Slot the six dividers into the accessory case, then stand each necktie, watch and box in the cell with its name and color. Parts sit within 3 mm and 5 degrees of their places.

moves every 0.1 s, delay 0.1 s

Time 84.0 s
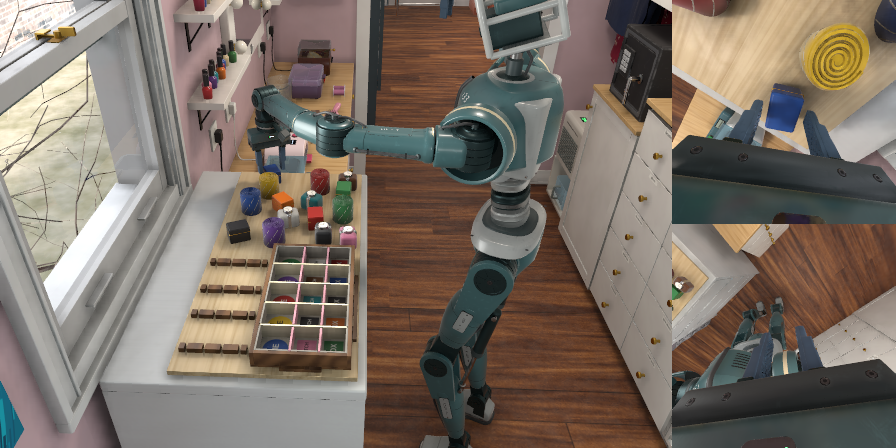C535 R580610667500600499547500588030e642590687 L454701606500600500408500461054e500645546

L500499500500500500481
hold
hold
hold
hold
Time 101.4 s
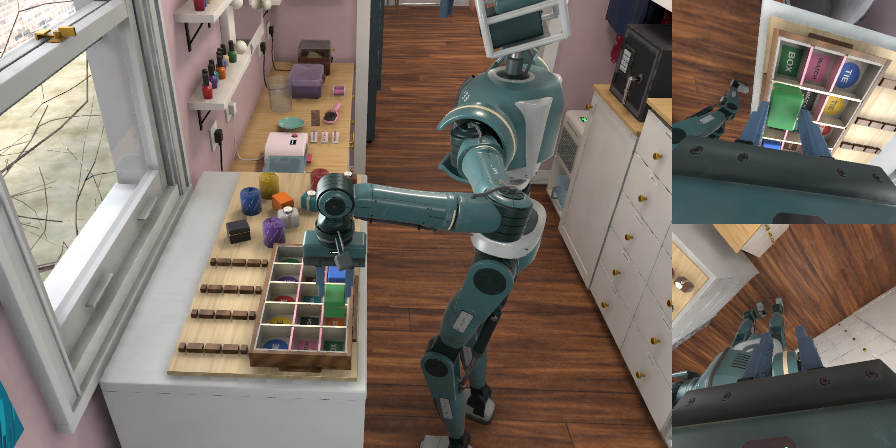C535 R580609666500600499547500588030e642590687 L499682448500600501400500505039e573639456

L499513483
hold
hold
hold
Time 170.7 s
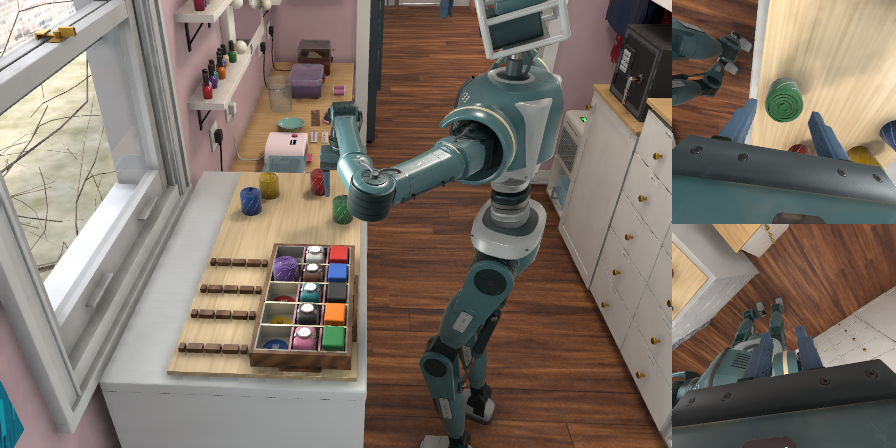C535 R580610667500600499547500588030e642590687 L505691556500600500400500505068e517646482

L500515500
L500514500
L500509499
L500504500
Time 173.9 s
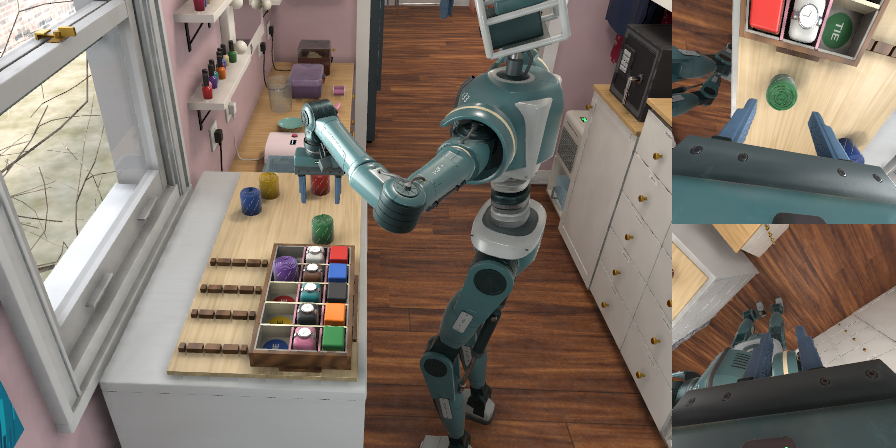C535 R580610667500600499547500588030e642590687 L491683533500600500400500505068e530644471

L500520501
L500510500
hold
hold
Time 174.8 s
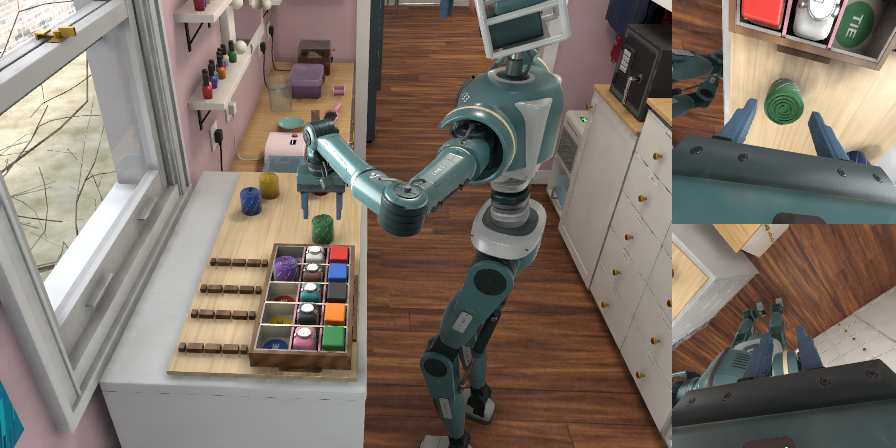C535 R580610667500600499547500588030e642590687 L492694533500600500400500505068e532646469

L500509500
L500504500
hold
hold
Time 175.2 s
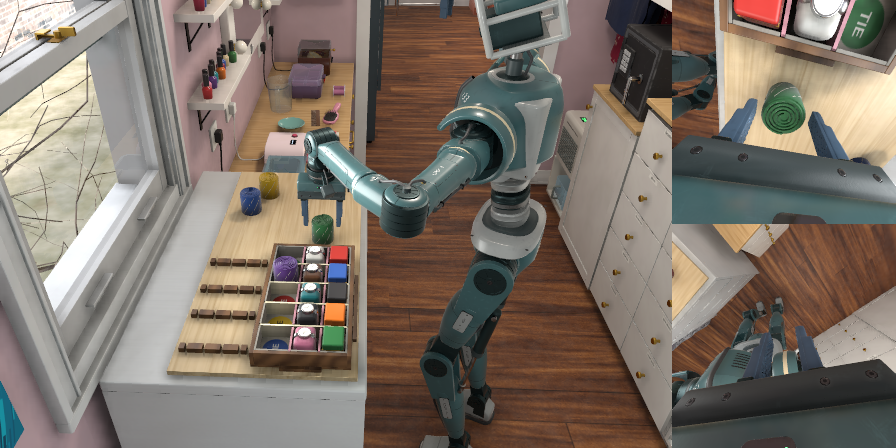C535 R580610667500600499547500588030e642590687 L492698533500600500400500505068e532646469

L500500500500500500482
hold
hold
hold
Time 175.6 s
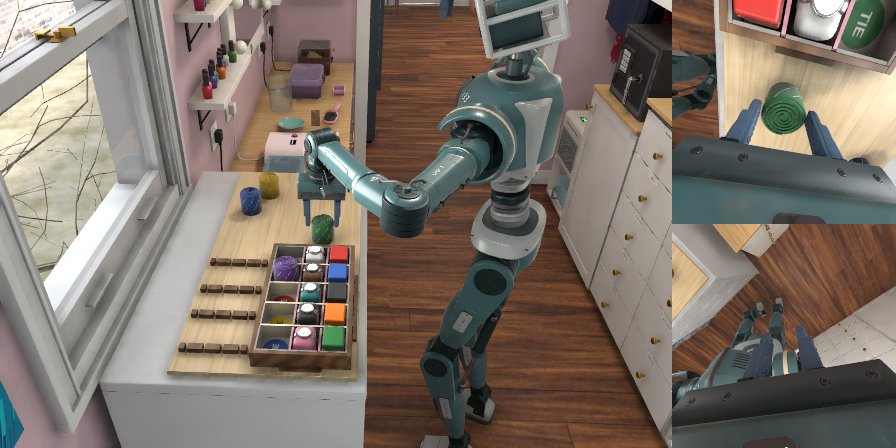C535 R580610667500600499547500588030e642590687 L492698533500600500400500505054e532646469

L500497500
L500486500
L499472499500500500496
L495460493
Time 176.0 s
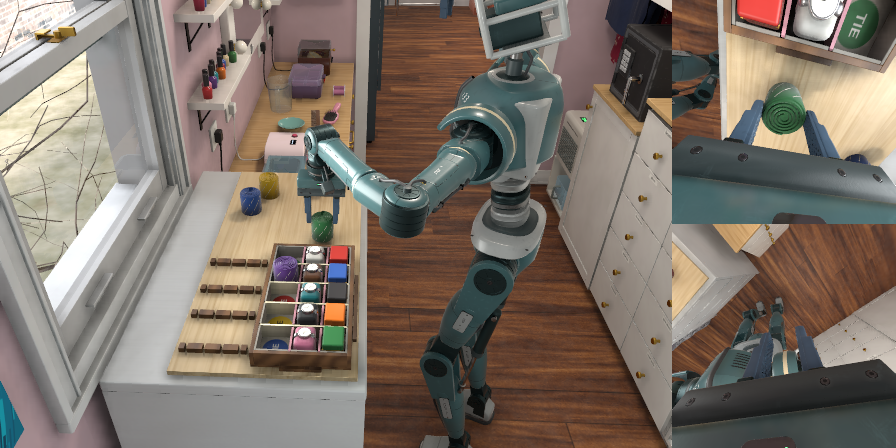C535 R579610666500600499547500588030e642590687 L492694533500600500400499505053e532646469

L489456484
L481467471
L475481460
L472493455
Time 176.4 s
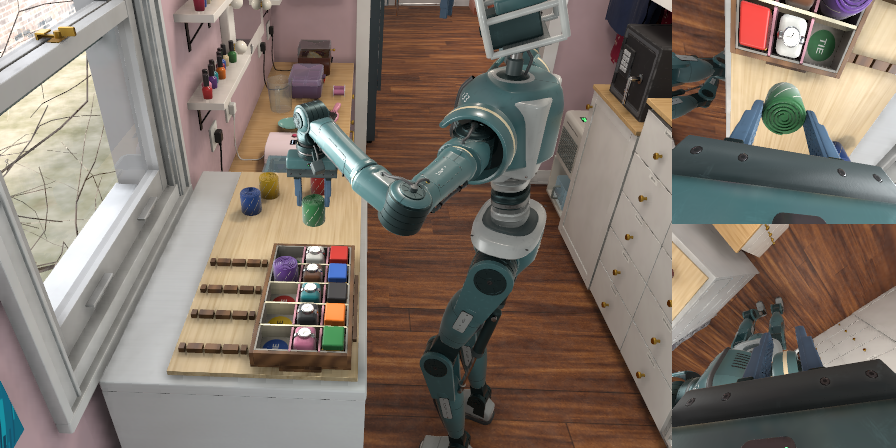C535 R580610667500600499547500588030e642590687 L486678524500600500400500505053e532645469

L472500456
L477505465
L484508476
L492506488
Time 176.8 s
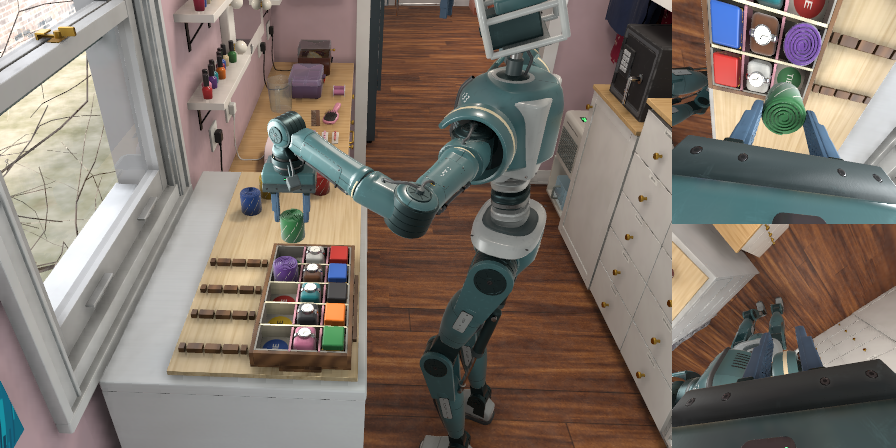C535 R579610666500600499547500588030e642590687 L475679508500600501400500505053e535645467

L497502496
hold
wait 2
L500500500
L500507500
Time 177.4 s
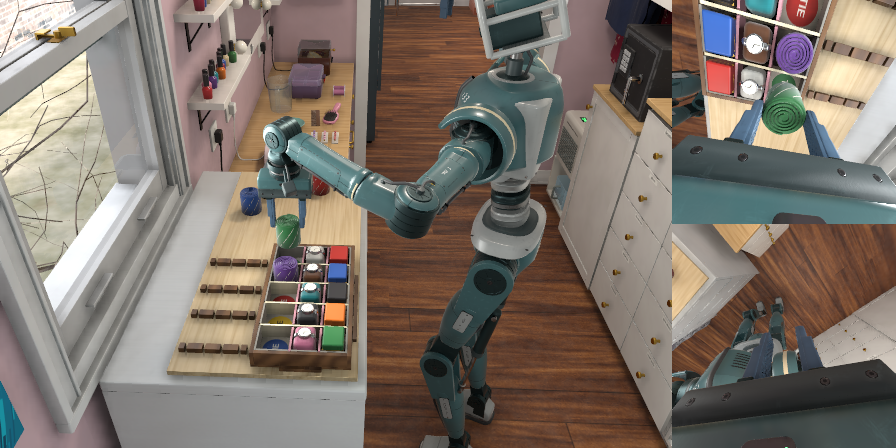C535 R580610667500600499547500588030e642590687 L473680506500600500400500505053e535645467

L500520501
L500530501
L500534500
L500529499
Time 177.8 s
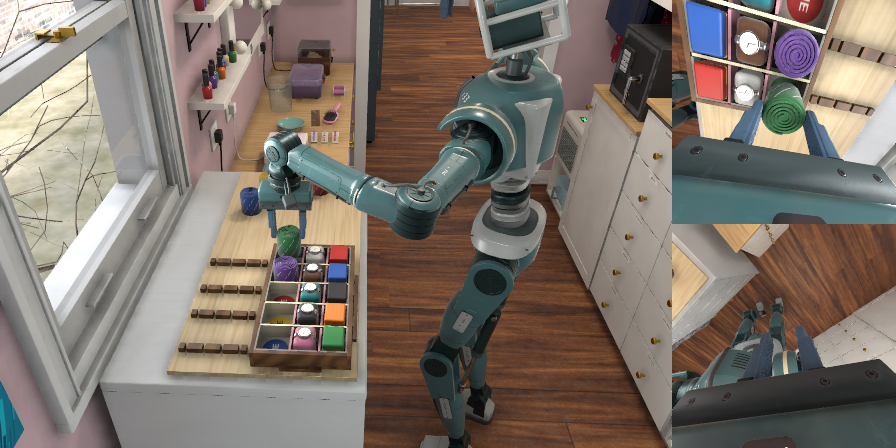C535 R580610667500600499547500588030e642590687 L473689506500600500400500505053e537645466

L500519499
L500509500
hold
L500501500499500500510
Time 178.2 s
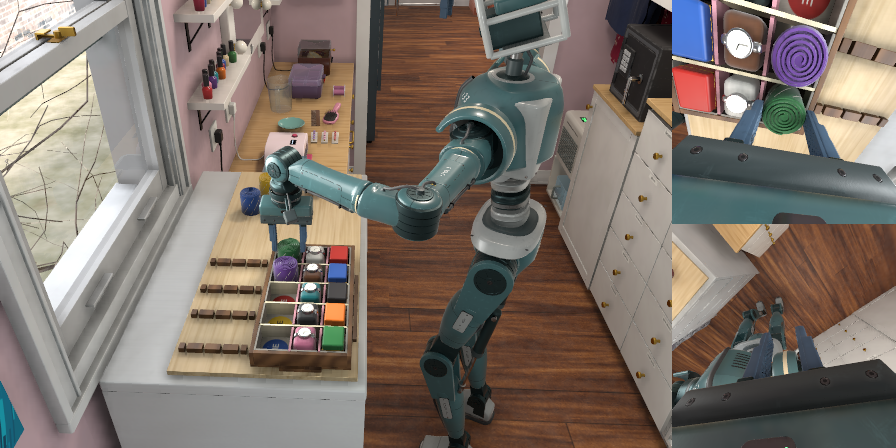C535 R580610667500600499547500588030e642590687 L473696506500600500400500505053e538645466

L500500500499500500504
hold
hold
L500498500
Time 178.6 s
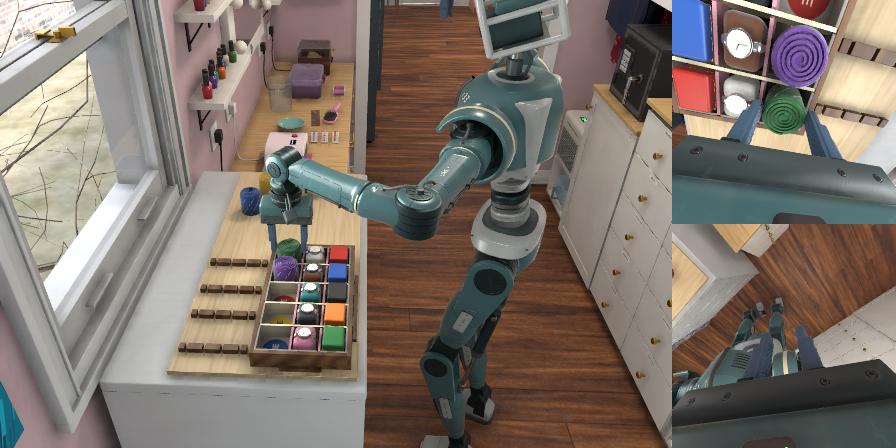C535 R580610667500600499547500588030e642590687 L473696506500600499400500505057e537645466

L500494500
L500488501
L499481504
L493480514
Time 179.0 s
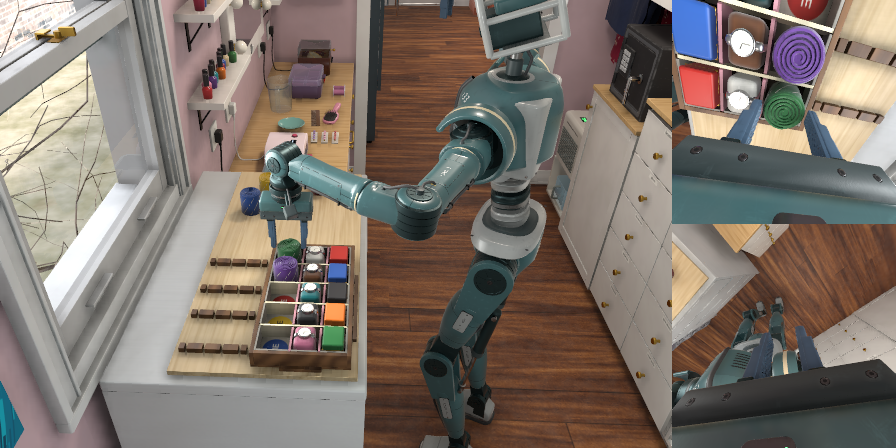C535 R580610666500600499547500588030e642590687 L473693506500600499400500505057e537645466

L485486529
Re500500500 L480493540500500500511e468499523
L478498543
L477499544
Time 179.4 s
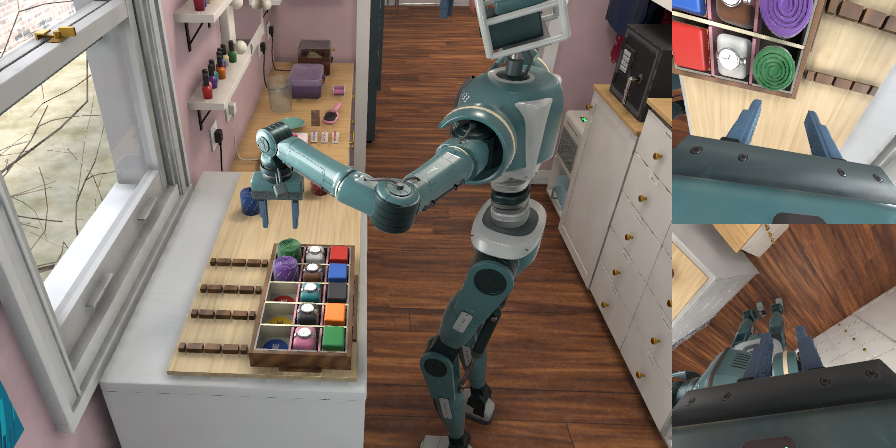C535 R579610667500600500547500588030e642590687 L467687519500600499400500505062e528646472

L478501544
L478500544501500500500
L478500544
L478500544
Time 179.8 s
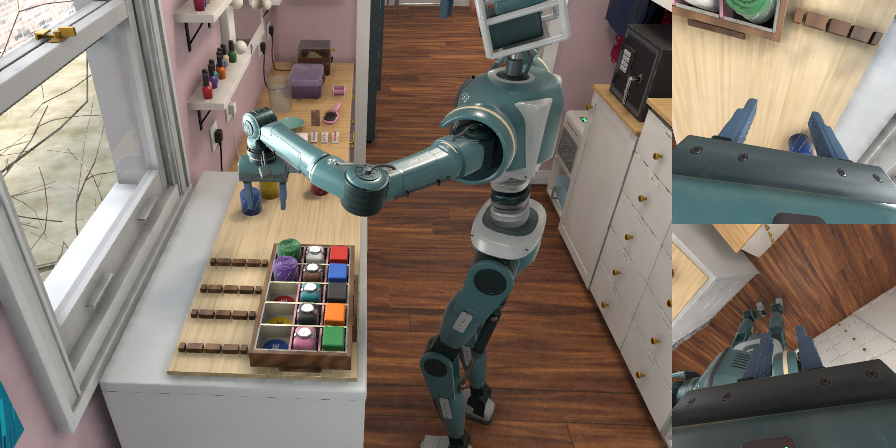C535 R579610667500600500547500588030e642590687 L458687538500600500400500505068e514645486

L478500544
L479501543
L479503542
L482506535
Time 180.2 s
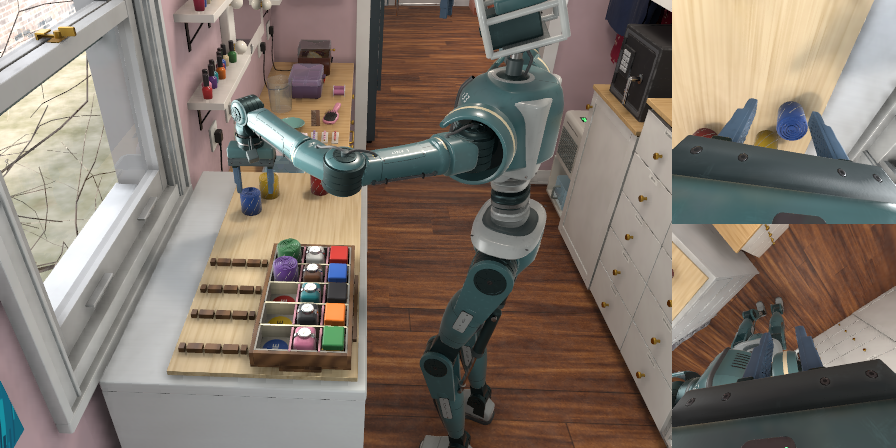C535 R580610667500600500547500588030e642590687 L448687557500600500400500505068e504645504

L487509525
L493509514
hold
hold
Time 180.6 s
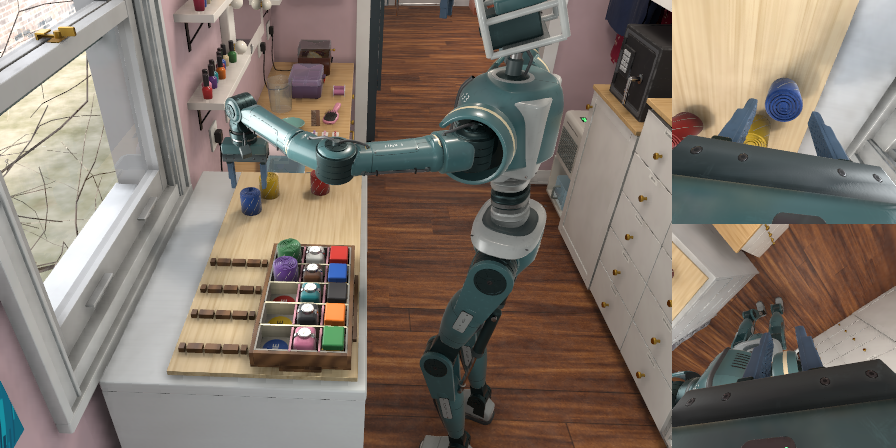C535 R579610667500600500547500588030e642590687 L444691567500600500400500505068e500646517

hold
L500506500
L500513500501500500500
L500517499
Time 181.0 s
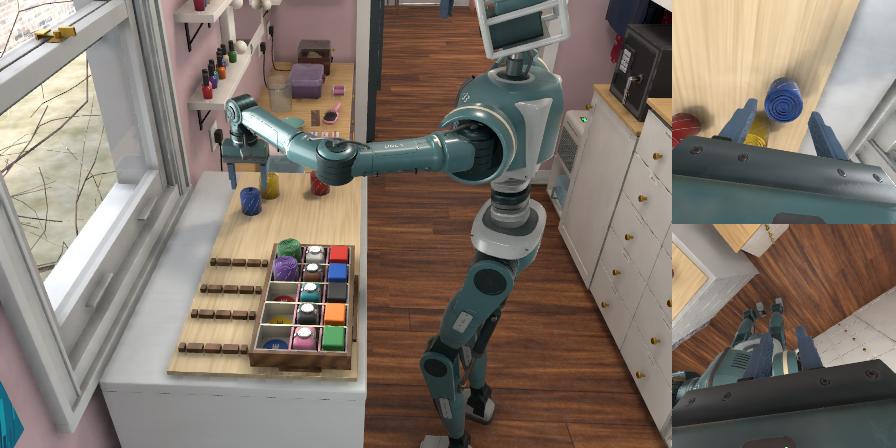C535 R580610667500600499547500588030e642590687 L444692567500600500400500505068e500646517

L500515499
L500509500
hold
L500501500
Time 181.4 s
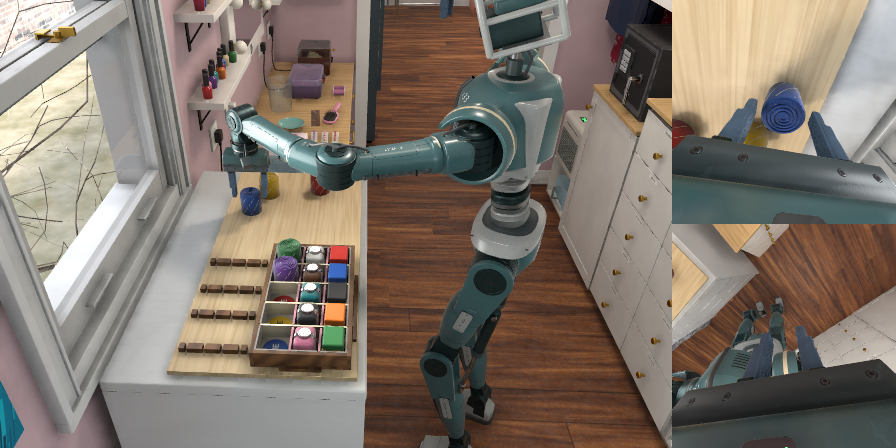C535 R580610667500600499547500588030e642590687 L444698567500600501400500505068e500649516

L500501500500500500482
hold
hold
hold
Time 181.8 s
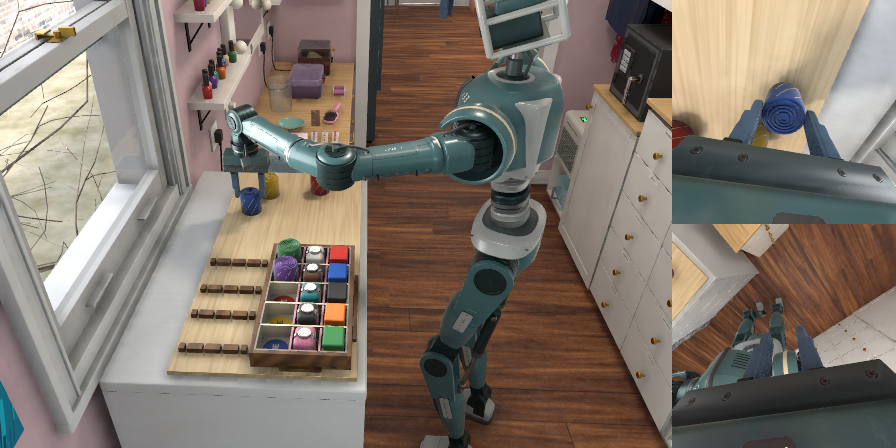C535 R580610667500600499547500588030e642590687 L444698567500600501400500505053e500649516

L500497500
L500486500500500500496
L500472499
L503460491
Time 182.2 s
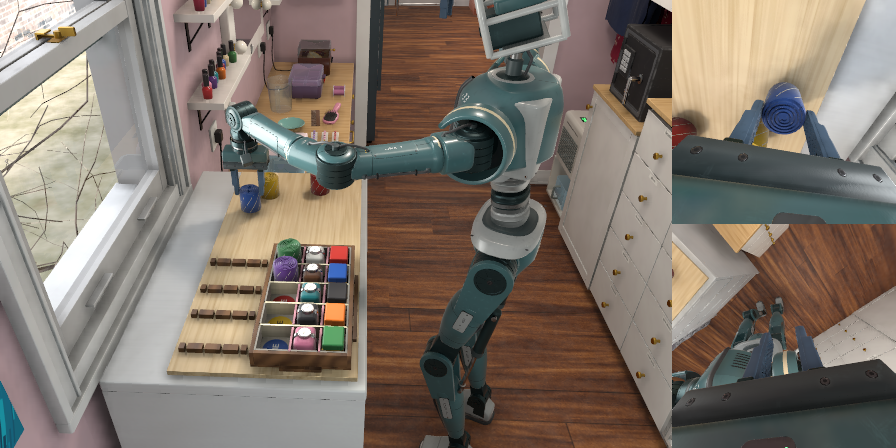C535 R579610667500600499547500588030e642590687 L444694566500600501400500505053e500648516

L505456481
L508466465
L510481453
L511492447
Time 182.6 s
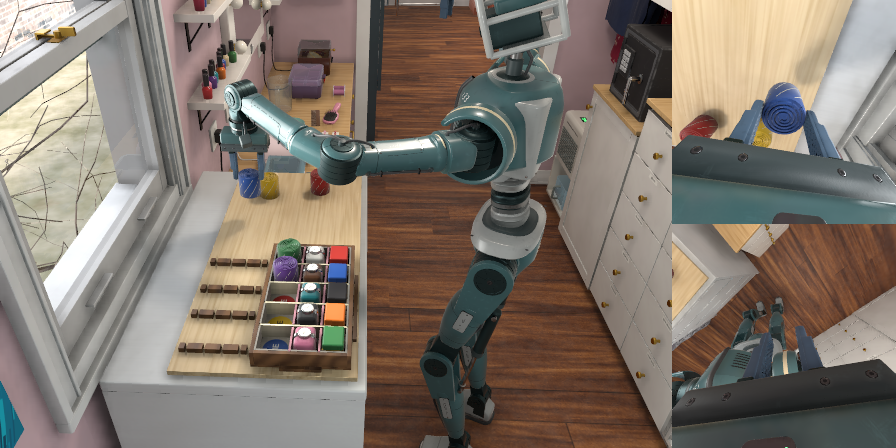C535 R580610667500600499547500588030e642590687 L446679556499600500400499505053e502642510

L512497446
L513500446
L512501446
L512501446
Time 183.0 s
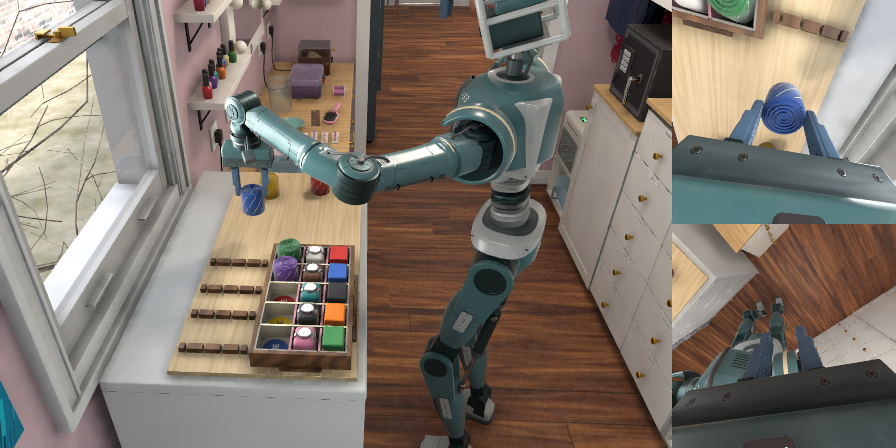C535 R580610667500600499547500588030e642590687 L451677532500600501400500505053e510642492

L512500447
L512500447
L512500446
L512500446
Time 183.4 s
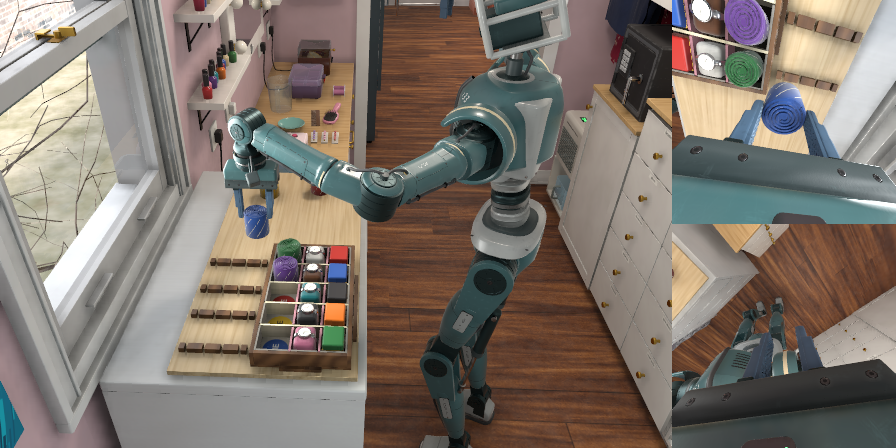C535 R580610667500600499547500588030e642590687 L456677509500600501400500505053e520644479

L512500446
L511500447
L512500446
L512500446
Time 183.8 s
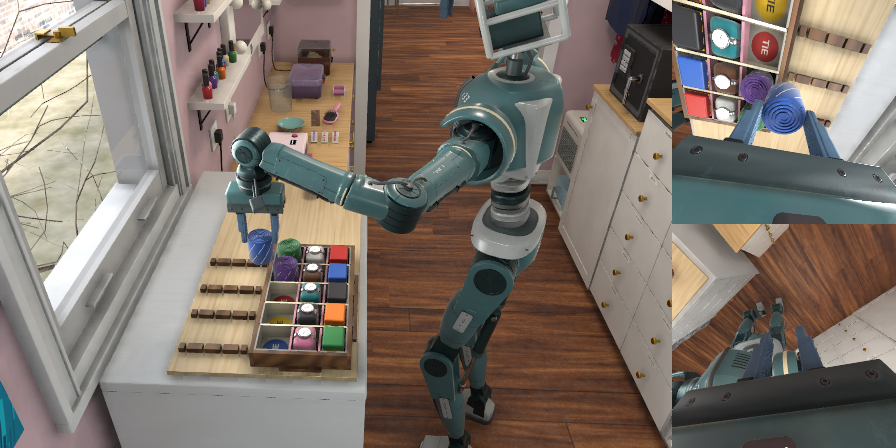C535 R580610667500600499547500588030e642590687 L461678486500600501400500505053e530644470

L512500446
L511500446
L511501447499500501500
L512501447
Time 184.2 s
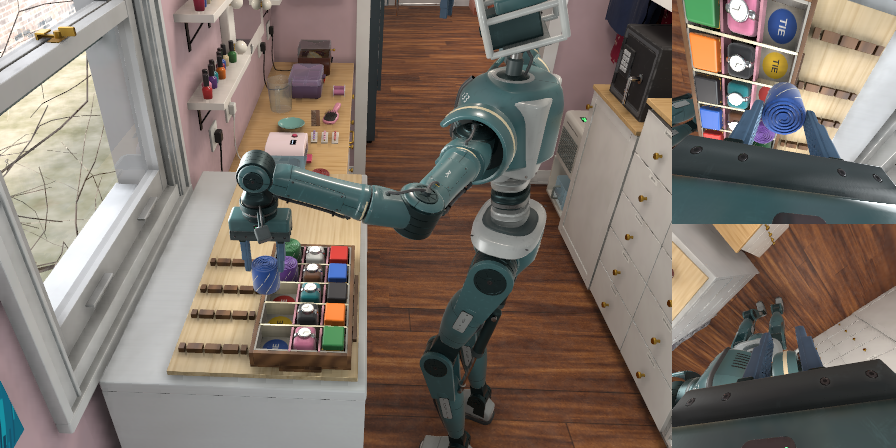C535 R580610667500600499547500588030e642590687 L466678462500600501400500505053e537644466

L511502449
L509505459
L506507473
L503505486
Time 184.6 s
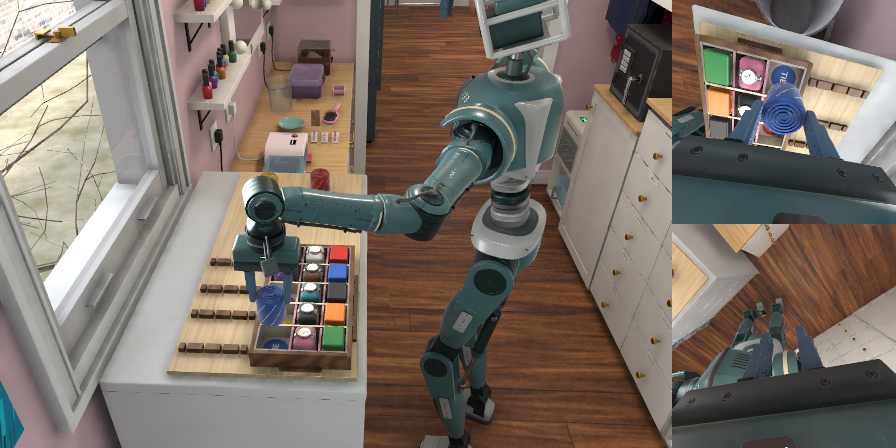C535 R580610666500600499547500588030e642590687 L470679443500600501400500505053e540644464

hold
hold
hold
hold
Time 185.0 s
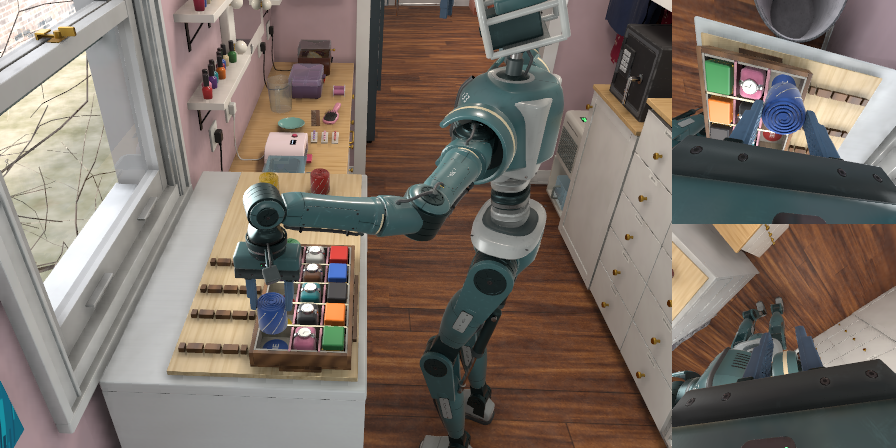C535 R580610667500600499547500588030e642590687 L470680441500600500400500505053e540644464

hold
L499499501
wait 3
L501513500
L501526500
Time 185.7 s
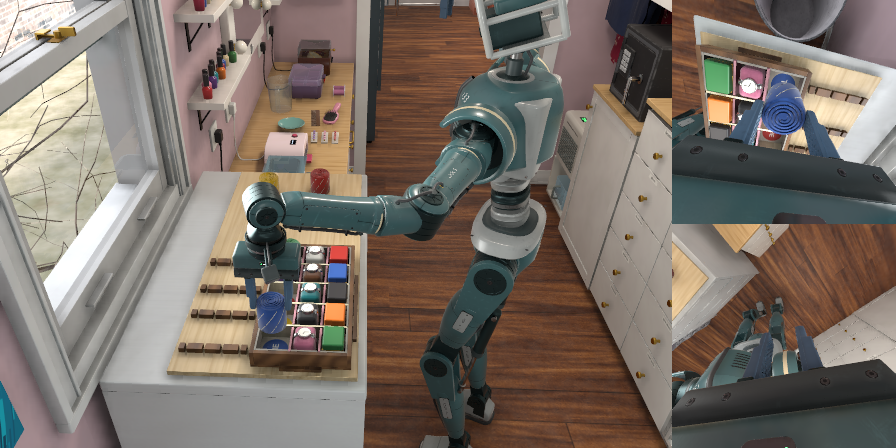C535 R580610667500600499547500588030e642590687 L470680441500600500400500505053e539644465

L501531499500499500500
L501529500
L501523500
L500514500
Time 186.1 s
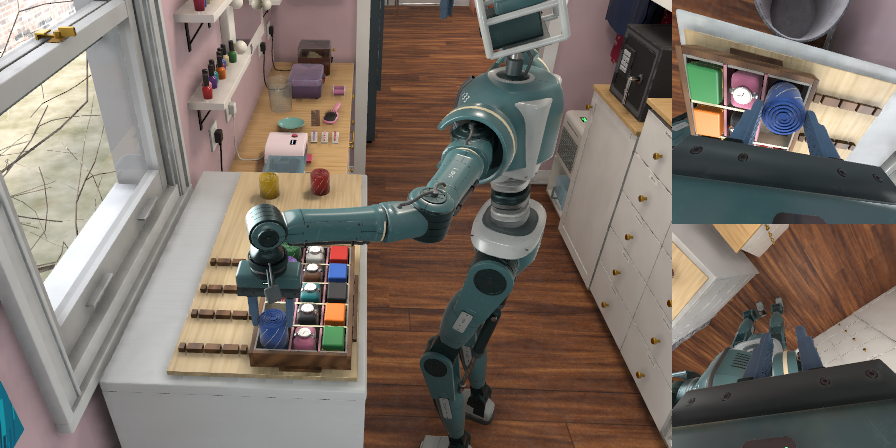C535 R579610666500600499547500588030e642590687 L471692441500600500400500504053e543645463

L500506500
L500501500500500500510
L500500500500500500504
L500499500
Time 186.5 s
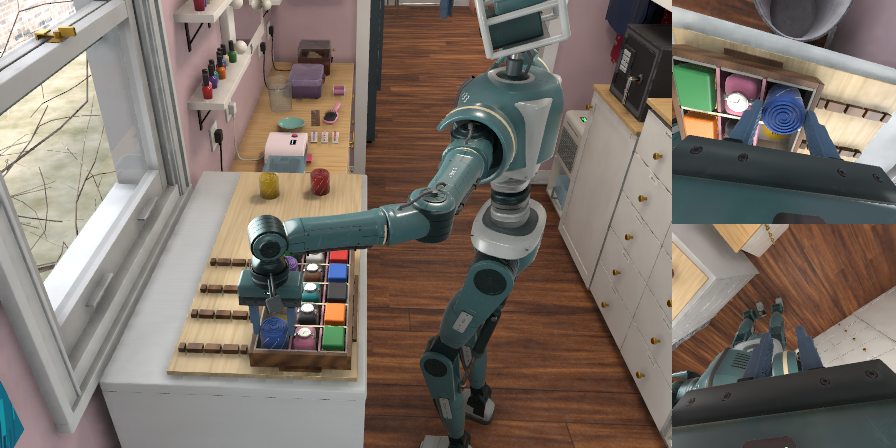C535 R580610667500600499547500588030e642590687 L471696441500600500400500504058e543645463

L500496500
L500491501
L500483505
L501478513
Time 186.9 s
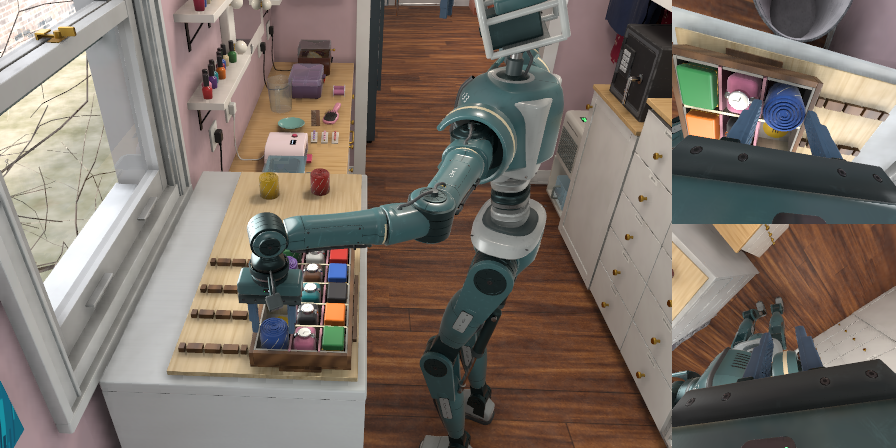C535 R580610666500600499547500588030e642590687 L471694441500600500400500504057e543645463

L504483530
L506491546500500500511
L506496554
L506499556
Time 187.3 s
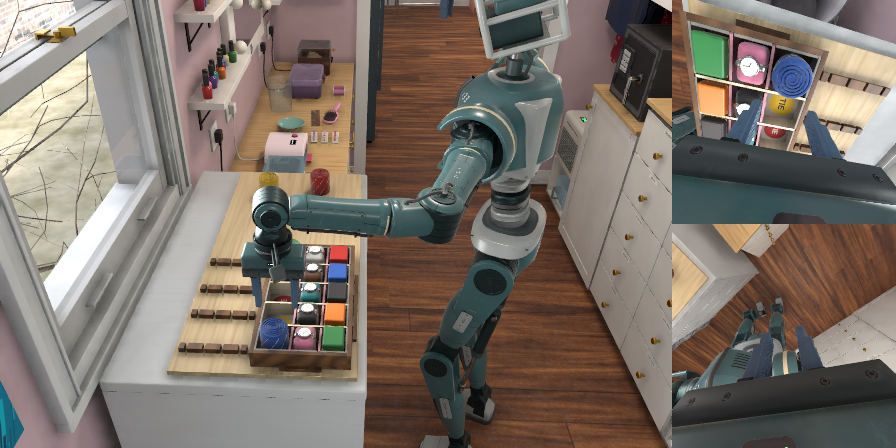C535 R580610666500600500547500588030e642590687 L472687453499600500400499504061e547644461

L506501557e501503498
L507501557
L506500557
L506500556
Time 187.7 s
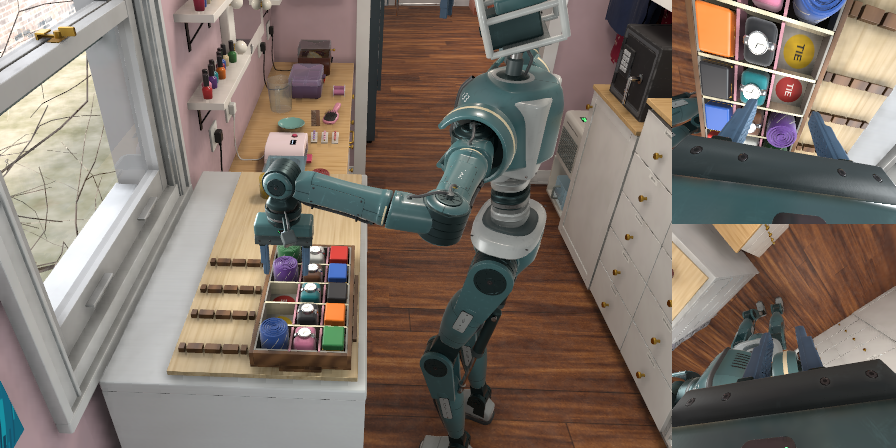C535 R580610666500600500547500588030e642590687 L475687477499600500400499504068e548644460

L506500556501500499500
L506500556
L506501556
L506500555
